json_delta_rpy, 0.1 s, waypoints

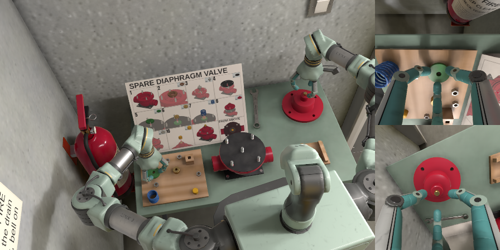R 602 -375 117, 0 0 -100, -49 87 0, 49, tips 0 -32 146, 28 17 146, -28 16 146. L 505 282 27, 0 0 -100, 93 36 0, 34, tips 0 27 145, 20 -12 145, -21 -12 145. Camera -220 238 1307, 57 -9 -82, -29 -95 -10

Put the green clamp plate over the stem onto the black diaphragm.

{"right": {"position": {"x": 0.2, "y": 0.5, "z": 0.5}, "grip": 0.34, "thumb": {"thumb_x": 0.0, "thumb_y": -0.1, "thumb_z": 0.0}, "index": {"index_x": 0.0, "index_y": 0.2, "index_z": -0.1}, "middle": {"middle_x": -0.1, "middle_y": 0.0, "middle_z": -0.1}}, "left": {"position": {"x": 0.3, "y": 0.4, "z": -1.5}, "rotation": {"roll": 0.1, "pitch": 0.0, "yaw": 0.0}, "grip": 0.12, "thumb": {"thumb_x": 0.0, "thumb_y": -9.6, "thumb_z": -3.6}, "index": {"index_x": -12.4, "index_y": 7.5, "index_z": -5.7}, "middle": {"middle_x": 12.4, "middle_y": 8.0, "middle_z": -5.5}}}
